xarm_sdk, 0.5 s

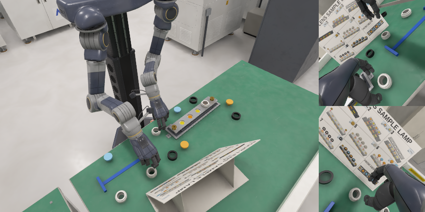R 522 -298 133, 0 0 -100, 100 -1 0, 38, tips 14 20 124, 24 73 125, 7 73 126, -10 40 66, -21 39 60. L 358 -113 67, -1 1 -100, -97 26 1, 59, tips 15 -10 124, 23 -84 125, 6 -84 125, -10 -41 66, -21 -39 60. Base. Camera 891 -544 906, -53 45 -72, 67 75 -3
right.set_servo_cartesian([522.2, -298.2, 133.1, 179.9, -0.1, 89.5])
right.set_gripper_position(332)
right.move_thumb(14.5, 20.4, 124.1)
right.move_index(23.9, 72.5, 124.9)
right.move_middle(6.7, 73.4, 125.6)
right.move_ring(-9.7, 40.2, 65.7)
right.move_little(-21.4, 38.9, 59.6)
left.set_servo_cartesian([357.7, -112.9, 67.0, 179.5, 0.2, -105.2])
left.set_gripper_position(526)
left.move_thumb(15.5, -9.5, 124.4)
left.move_index(23.5, -83.8, 125.4)
left.move_middle(6.1, -84.0, 125.4)
left.move_ring(-9.6, -40.5, 66.0)
left.move_little(-21.4, -39.2, 59.8)
base.move(0.0, 0.0, 0.0)

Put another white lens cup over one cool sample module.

right.set_servo_cartesian([523.1, -298.9, 132.7, 180.0, -0.2, 90.0])
right.set_gripper_position(329)
right.move_thumb(14.9, 20.6, 123.9)
right.move_index(23.8, 72.4, 124.8)
right.move_ring(-9.8, 39.8, 65.5)
right.move_little(-21.4, 38.9, 60.0)
left.set_servo_cartesian([357.7, -132.4, 57.2, 179.8, 0.0, -105.1])
left.set_gripper_position(528)
left.move_thumb(15.5, -9.4, 124.4)
left.move_index(23.5, -84.0, 125.4)
left.move_middle(6.1, -84.2, 125.4)
left.move_ring(-9.7, -40.7, 66.0)
left.move_little(-20.7, -39.1, 59.1)
base.move(0.1, 0.0, 0.0)
